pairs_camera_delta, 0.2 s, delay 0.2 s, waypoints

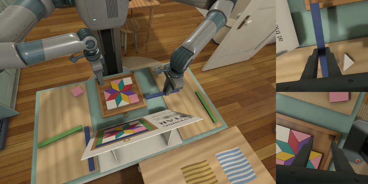R -217 -70 752, -3 57 82, -45 -74 50, 49. L 159 -3 736, -5 50 86, -29 -83 47, 20. Base. Camera 701, 5 -50 -86

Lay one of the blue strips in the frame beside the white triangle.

R: position x=-60 y=+16 z=-13 rotation rx=+1.5 ry=-2.4 rz=-2.6 | L: position x=-110 y=+32 z=-25 rotation rx=-0.1 ry=-0.5 rz=+0.3 grip=-20 | base forward=+0 left=+0 turn_left=+0.0
